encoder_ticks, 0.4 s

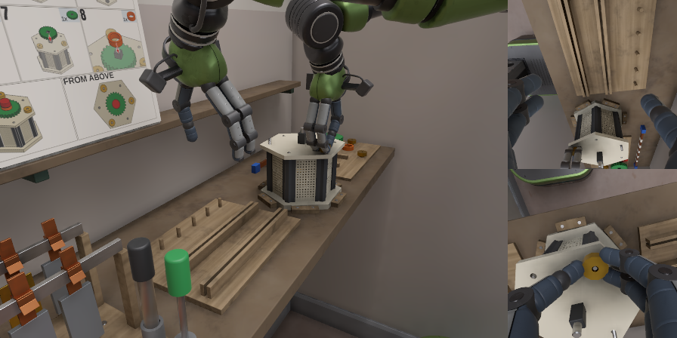R joints -52 30 47 -22 -108 -36, 415 148 138, 0 4 -100, 5 100 4, 15, tips 0 -16 144, 12 16 146, -12 16 146. L joints 36 4 94 35 -76 138, 475 403 202, -3 -21 -98, 99 -14 0, 99, tips 0 59 146, 12 -58 147, -12 -57 147. Torso joints 842. Base. Camera 134 777 351, 55 -75 -36, -81 -58 -3
1457,2388,2584,1798,818,1636,15,0,-16,144,12,16,146,-12,16,146,2454,2090,3119,2451,1187,3623,99,0,59,146,12,-58,147,-12,-57,147,842,0,0,2048

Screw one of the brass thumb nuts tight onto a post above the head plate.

1523,2414,2543,2152,766,2214,0,0,10,130,12,-7,135,-12,-7,136,2453,2088,3122,2450,1187,3624,100,0,59,146,12,-58,147,-12,-58,147,842,0,0,2048
